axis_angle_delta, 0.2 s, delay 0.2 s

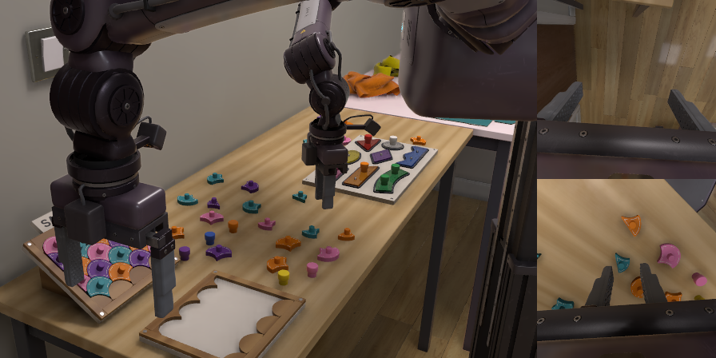R 246 -155 87, 0 0 -100, -33 94 0, 34. L 463 410 235, 0 0 -100, -93 36 0, 110. Base. Camera 251 950 609, 9 -91 -40, -99 -10 1

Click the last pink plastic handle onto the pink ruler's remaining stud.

right position: 0.5 4.9 -0.6; rotation: 0.00 0.02 1.00 4.7
left position: 0.0 0.0 0.0
base: 0.0 0.0 0.0
